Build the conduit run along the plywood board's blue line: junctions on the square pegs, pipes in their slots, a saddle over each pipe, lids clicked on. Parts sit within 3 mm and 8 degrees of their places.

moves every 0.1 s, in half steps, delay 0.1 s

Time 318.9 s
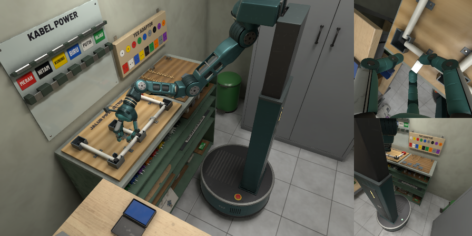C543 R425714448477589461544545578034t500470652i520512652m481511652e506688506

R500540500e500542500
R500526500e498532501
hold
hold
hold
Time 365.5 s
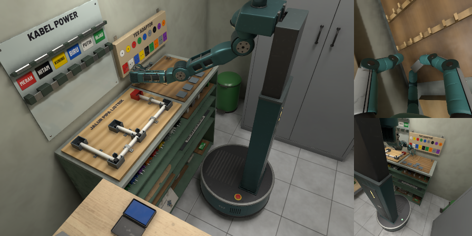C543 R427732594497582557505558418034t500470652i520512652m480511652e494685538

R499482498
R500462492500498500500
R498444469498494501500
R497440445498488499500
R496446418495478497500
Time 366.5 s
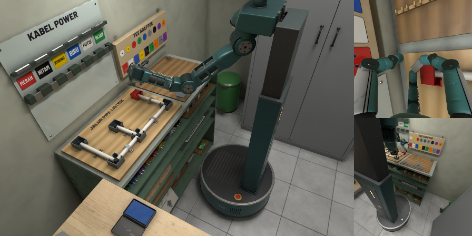C543 R425715562482586548532552420034t500470652i520512652m480511652e502697526

R492498390496464501500
R494500390498466501500
R494500390498466501500
R492500390499464502500
R492500390501464504500
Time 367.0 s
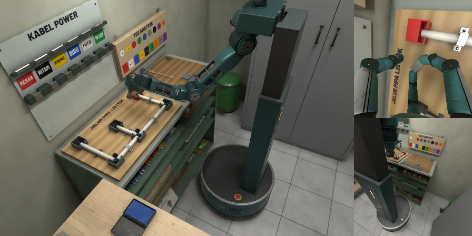C543 R423715532468586539556550434034t500470652i520512652m480511652e508702514

R492500390501466504500
R494502390503466503500
R494502390504466505500
R494504390504468507500
R493508392502472508500
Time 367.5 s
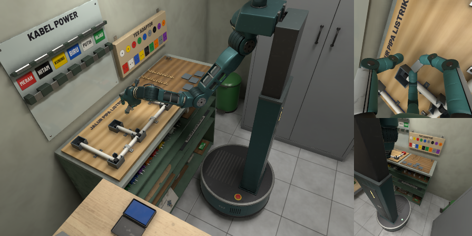C543 R421715502453584529571555456034t500470652i520512652m480511652e514704504

R492516398502476506500
R493524408503482503500
R495530439502490501500
R499532467
R499522490500498500500
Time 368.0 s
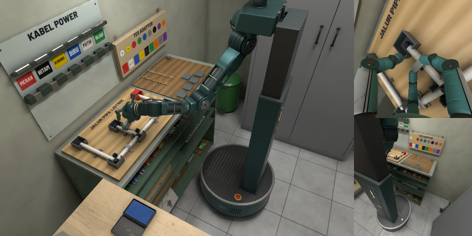C543 R419721479447581523575558470034t500470652i520512652m480511652e516702496

R499508498
hold
hold
R502502499498500501500
R502506499
R502508501
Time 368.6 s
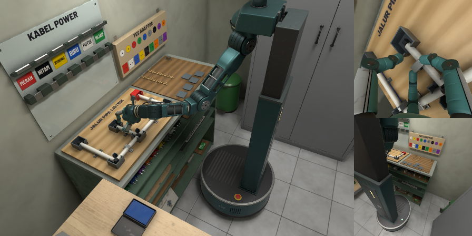C543 R419723478446581522576558470034t500470652i520512652m480511652e517703495

R501510502
R500512500
R500512500
R502512499
R500512500
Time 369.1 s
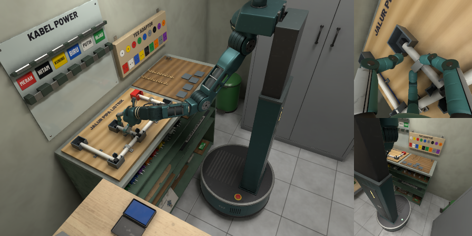C543 R419726478446581522576558470034t500470652i520512652m480511652e517703496

R500512500
R501510502
R500510500
R500506500
R500502500
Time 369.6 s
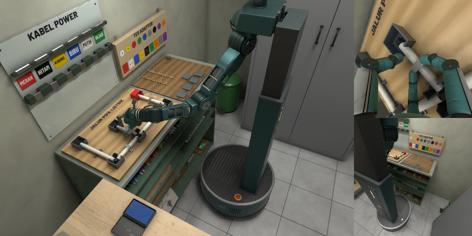C543 R419729478446581522576558470034t500470652i520512652m480511652e518704496

hold
hold
Ri505503500m495503500
Ri504502499m496502499
Ri504502499m496502499
Ri504502500m496502500
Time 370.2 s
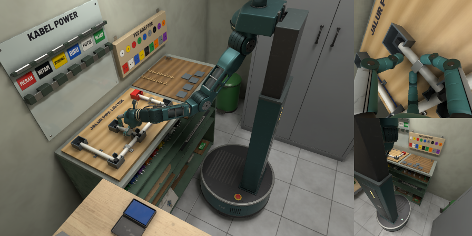C543 R419729478446581522576558470038t500470652i523513651m478513651e518704496

Ri502501501m498501501
Ri503502502
hold
Ri503502502
Ri503502502
hold
Ri504502502
Ri505503502
R500500500i502501500m499501500
R501482502i502501500
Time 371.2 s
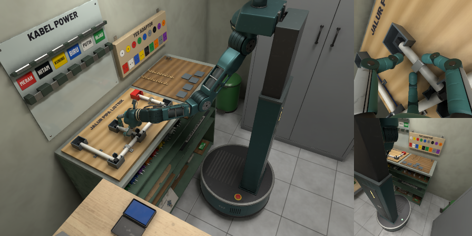C543 R419729478446581522575558470042t500470652i524514652m475515652e518704496

R502460508i502501500
R507442533498504501500
R518440564496508499500
R527454596495514497500
R533470618495520495500
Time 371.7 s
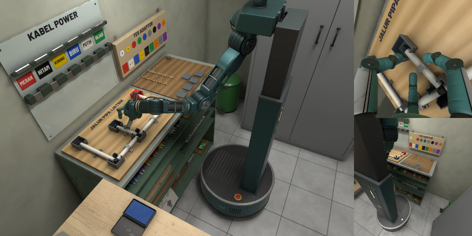C543 R420720483447582522575558468044t500470652i526515652m474515652e518705499

R535484627496524495500
R535492627496526493500
R535498627496530493500
R535498627496532495500
R535500627497532497500
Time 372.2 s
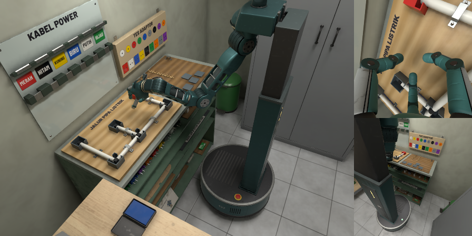C543 R430714518457585528568552448044t500470652i527515652m474515652e519711511

R535500627497532497500
R535500627497532497500
R535500627499532496500
R535500627499532498500
R535500627499532498500
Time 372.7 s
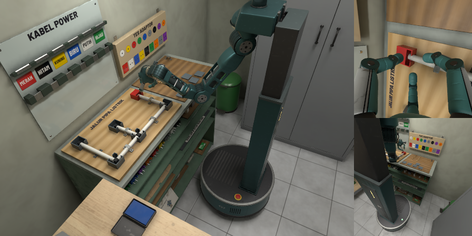C543 R440714552469588536552548429044t500470652i527515652m474515652e519713524

R535500627502530499500
R535500625502530499500
R535500625502532499500
R535498625504532501500
R535500627504530501500
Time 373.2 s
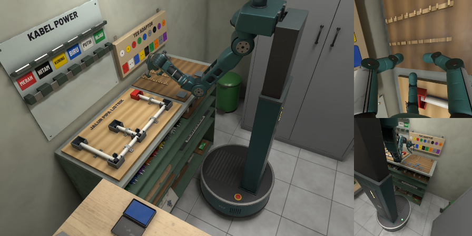C543 R450714587481588544530547417044t500470652i527515652m474515652e518712538

R535500627504530501500
R535500627507530502500
R535500627509528502500
R537500625509526502500
R537500625509526502500
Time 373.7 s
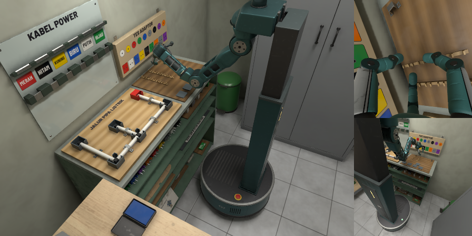C543 R460715621493586551506552414044t500470652i527515652m474515652e517707553

R535502625507524502500
R535504625507520502500
R533512618507516502500
R528520602505514503500
R520528571503508503500
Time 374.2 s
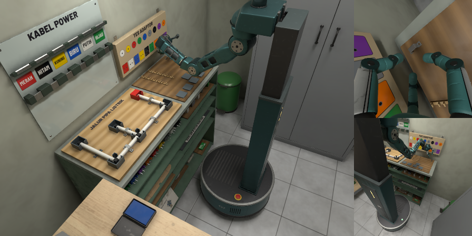C543 R469716654503583556488556418044t500470652i527515652m474515652e516698569

R511532540501504504500
R504522515
R499506502
hold
hold
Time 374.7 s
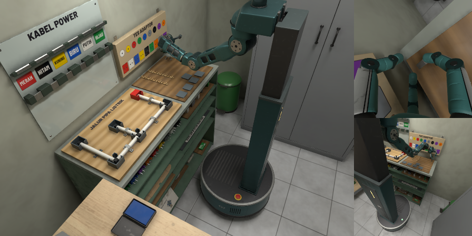C543 R472721665504582557483557419044t500470652i527515652m474515652e516694575

R491510505502500499500
R484522509
R484534509
R487542506
R492540502
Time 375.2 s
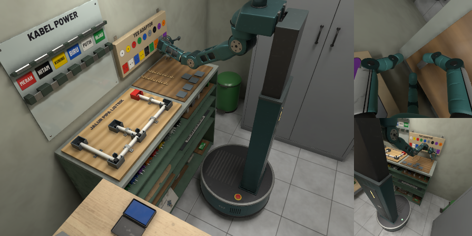C543 R470726667504582558483557420044t500470652i527515652m474515652e514691576

R498528501
R500514500
hold
hold
Ri496498501m504498501
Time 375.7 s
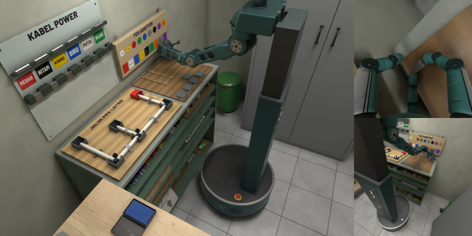C543 R469732667504582558483557420044t500470652i527515652m474515652e514689577

Ri494497500m505497500
Ri492496498m507496499
Ri492495497m508495498
Ri492495497m508495497
Ri492495497m509495497
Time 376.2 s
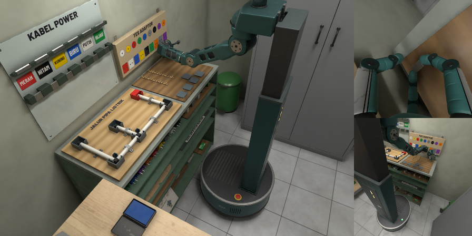C543 R469732667504582558483557420035t500470652i520512652m479512652e514689577

hold
hold
Ri492495496
hold
hold
R505486496
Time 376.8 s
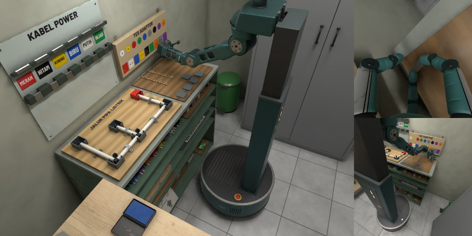C543 R469732667504582558483557420034t500470652i520511652m480512652e514689577

R510470493
R518448489498496501500
R526432482494492500500
R536422473490488501500
R544422463486484502500
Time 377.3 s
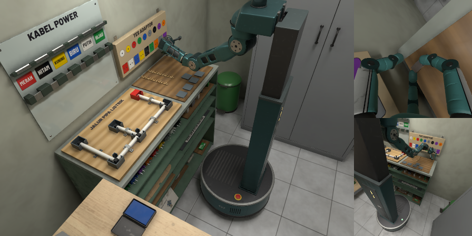C543 R473722665502583556485556418034t500470652i520511651m480512652e517695575

R555434451484480500500
R564452441484480500500
R571474435484480500500
R574488432484480502500
R576496431484480502500
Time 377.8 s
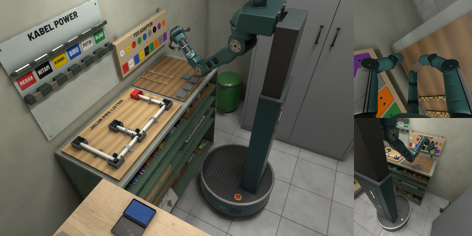C543 R487707651492589544499544410034t500470652i520511651m480512652e527705572

R575498433484480502500
R570500437487482504500
R563502443490486503500
R550502455494492502500
R535502469
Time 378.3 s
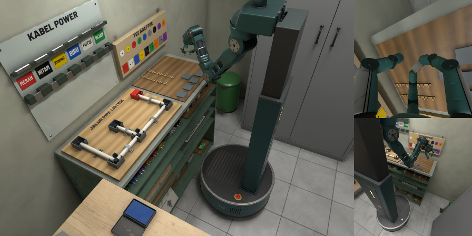C543 R506707633483593532514535407034t500470652i520511651m480512652e540714568

R517500485
hold
R500500500498500499500
hold
hold
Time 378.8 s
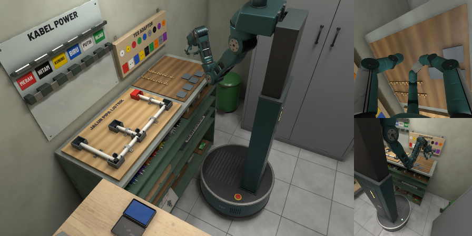C543 R510707629483594530515533407034t500470652i520511651m480512652e542716567

hold
B500500503
B500500507
B500500513
B500500519
B500500525
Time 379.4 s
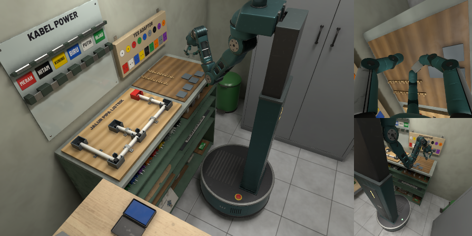C543 R509707627482594530517533407034t500470652i520511651m480512652e541716567

R498500499 B500500530
B500500534
B500500539
B500500544
B500500549
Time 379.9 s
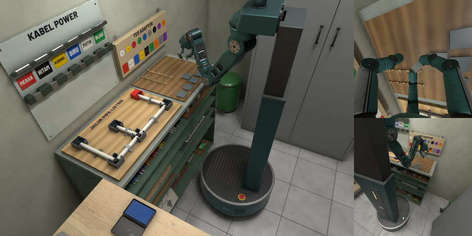C543 R498707619479594528526533409034t500470652i520511651m480512652e536716561

B500500553
B500500558
B500500562
R499500498 B500500566
B500500569
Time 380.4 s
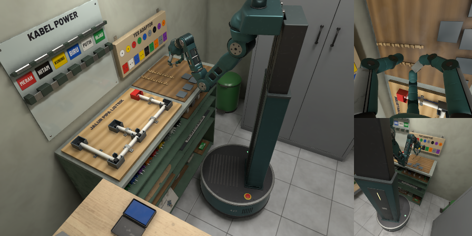C543 R478707598474594523545533417034t500470652i520511651m480512652e529716550

B500500572
B500500575
B500500578
B500500580
B500500582
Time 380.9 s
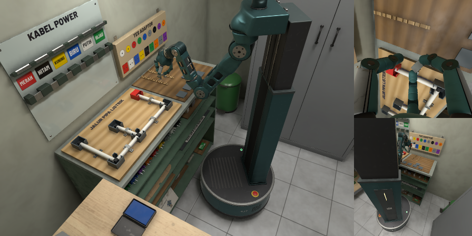C543 R461707566469594515566533432034t500470652i520511651m480512652e523716534

B500500584
B500500586
B500500588
B500500588
B500500588
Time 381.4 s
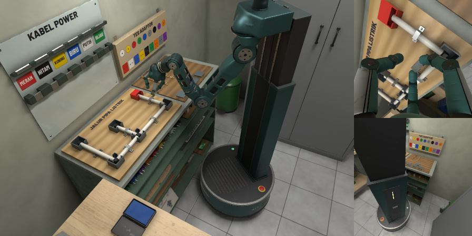C543 R453707525466594504584533456034t500470652i520511651m480512652e521716514

B500500588
B500500589
B500500588
B500500587
B500500585
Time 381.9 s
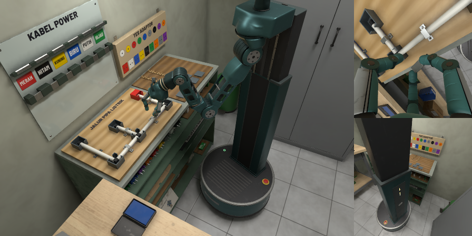C543 R458707482466594493593533485034t500470652i520511651m480512652e527716493

B500500584
B500500582
B500500580
B500500577
B500500574
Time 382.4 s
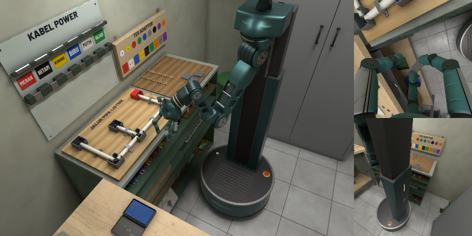C543 R476707445470594483593533514034t500470652i520511651m480512652e538716476

B500500570
B500500567
B500500564
B500500560
B500500556
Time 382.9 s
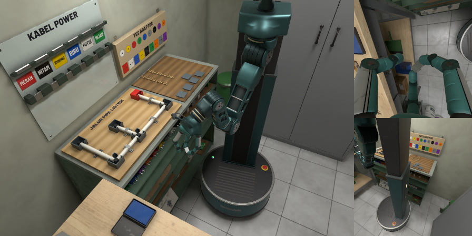C543 R499707420475594476587533538034t500470652i520511651m480512652e550716465

B500500551
B500500546
R498500501 B500500541
B500500537
B500500532
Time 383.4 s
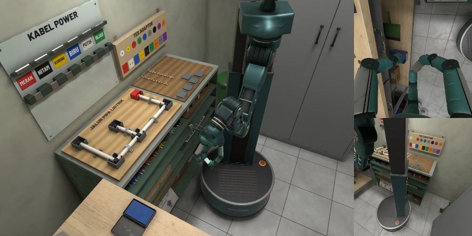C543 R519707405480594472578533553034t500470652i520511651m480512652e561716460

B500500527
B500500521
B500500516
R498500501 B500500510
B500500505
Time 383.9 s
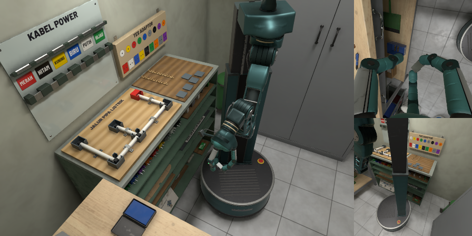C543 R529707399483594470573533560034t500470652i520511651m480512652e566716458

B501500498
B503500490
B506500479
R498500501 B509500468
B512500459
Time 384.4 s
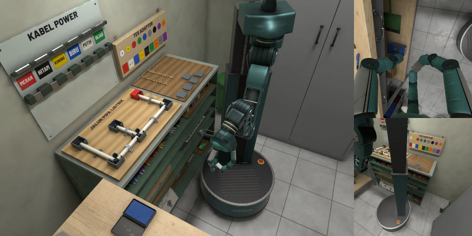C543 R527707399482594470574533559034t500470652i520511651m480512652e565716457

B515499451
B518499444
B519499437
B521499431
R498500501 B522498426
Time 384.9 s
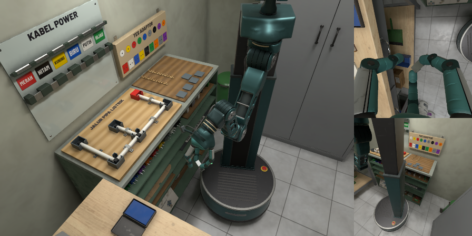C543 R505707404477594474584533544034t500470652i520511651m480512652e553716454

B524498422
R498500501500502500500 B525498420
B525498419
B525498417
B525498418
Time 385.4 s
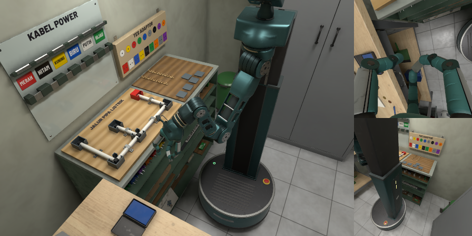C543 R473707420470594482593533517034t500470652i520511651m480512652e534715453

B525498421
B523498424
B522498428
B520498434
B518499441
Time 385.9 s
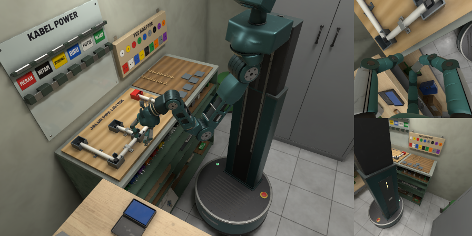C543 R448707444467594492594533490034t500470652i520511651m480512652e515715458

B516499448
B514499455
B511499463
R501500498 B508499473
B505499483
